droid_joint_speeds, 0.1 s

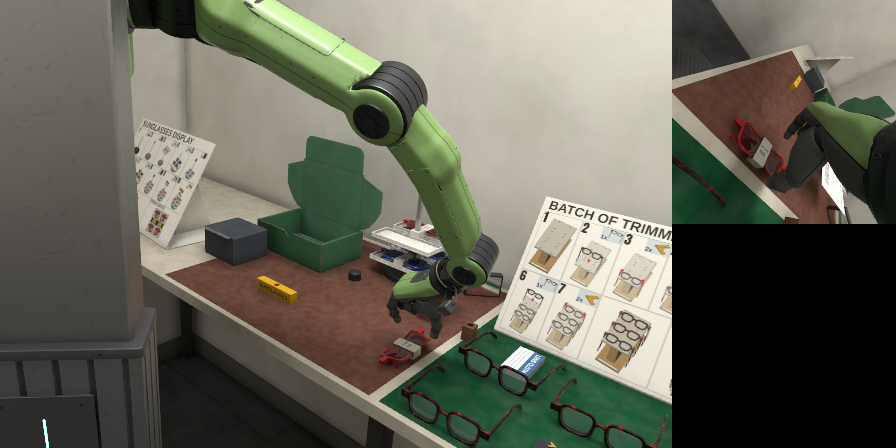R joints -58 55 52 55 7, 48 -575 64, 27 -24 -93, 70 71 2, 42, tips 15 8 124, 15 85 125, 6 44 74, -10 40 66. Torso joints 865. Base. Camera -821 -271 578, 93 -15 -34, -14 -99 7

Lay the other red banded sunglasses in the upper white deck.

[-0.04, -0.02, 0.07, -0.04, -0.02, 0.56, 0.000, 0.000, 0.000, 0.000, 0.000, 0.000, 0.000, 0.000, 0.000, 0.000, 0.000, 0.000, 0.000, 0.000, 0.000, 0.00]
